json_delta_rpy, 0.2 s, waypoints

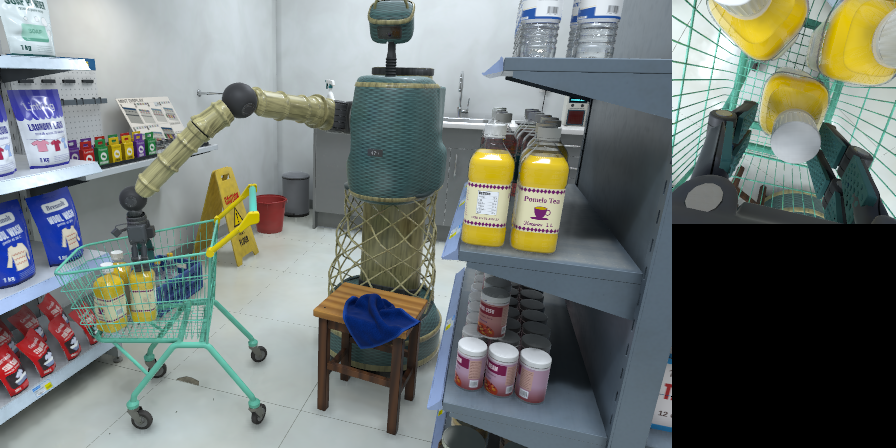R 778 -633 564, -3 6 -100, -86 -51 0, 66. Base. Camera 1953 557 1195, -89 -36 -29, -38 92 2

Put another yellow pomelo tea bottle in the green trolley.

{"arm": {"position": {"x": -0.3, "y": 0.0, "z": 5.1}}}
